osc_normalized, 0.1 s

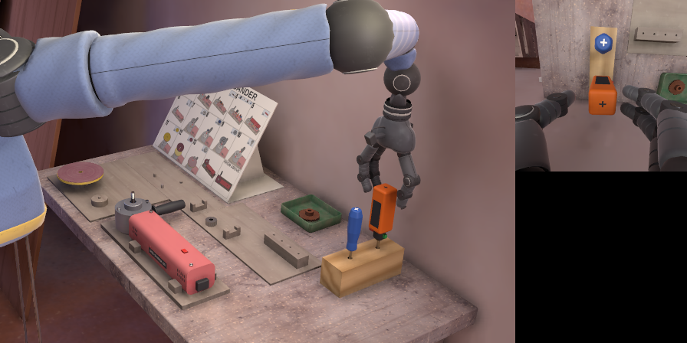R 824 -491 215, -3 -1 -100, 18 98 -1, 72, tips 0 -52 177, 15 42 178, -15 43 178. Base. Camera -507 -1361 1026, 65 62 -45, 71 -71 5

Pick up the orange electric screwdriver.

[-0.002, -0.004, -0.126, 0.000, 0.000, 0.000, 0.13, 0.000, -0.050, 0.002, 0.000, 0.000, 0.000, 0.000, 0.000, 0.000, 0.000, 0.001, 0.002]
